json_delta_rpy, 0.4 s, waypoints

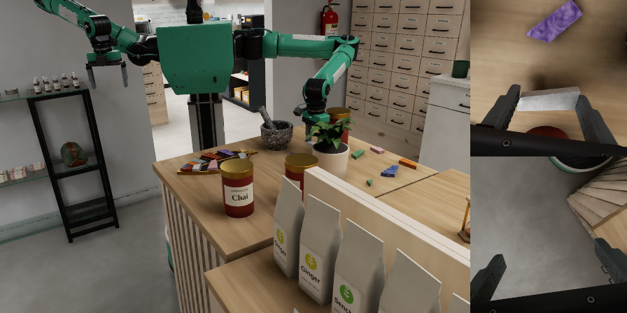R 393 -310 289, 0 0 -100, 0 100 0, 110. L 476 452 42, -1 0 -100, -92 -39 0, 69. Base. Camera 1763 156 581, -91 -1 -41, 2 100 -5

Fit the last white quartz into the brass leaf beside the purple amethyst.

{"right": {"position": {"x": -0.4, "y": -0.5, "z": 0.0}, "rotation": {"roll": 0.0, "pitch": -0.1, "yaw": 0.0}}, "left": {"position": {"x": 14.9, "y": -46.2, "z": 86.5}, "rotation": {"roll": -0.1, "pitch": -0.1, "yaw": -22.8}, "grip": 0.54}, "base": {"forward": 0.5, "left": 0.1, "turn_left": 0.0}}
